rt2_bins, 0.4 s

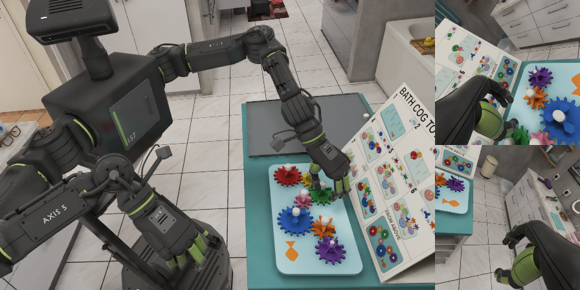R 411 -268 181, -1 0 -100, 99 -13 -1, 45, tips 15 17 124, 24 76 125, 7 77 125, -10 40 66, -22 39 59. L 614 58 109, 0 1 -100, -95 33 0, 28, tips 15 -25 124, 23 -68 125, 6 -68 125, -10 -40 66, -21 -39 59. Base. Camera 685 -500 738, -43 64 -64, 88 46 -12

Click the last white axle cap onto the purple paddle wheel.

0 128 128 128 128 128 128 135 128 128 128 128 128 128 128 128 128 128 128 128 128 128 128 114 203 129 129 129 159 180 128 128 128 128 128 128 128 128 128 128 128 128 128 128 128 128 128 128
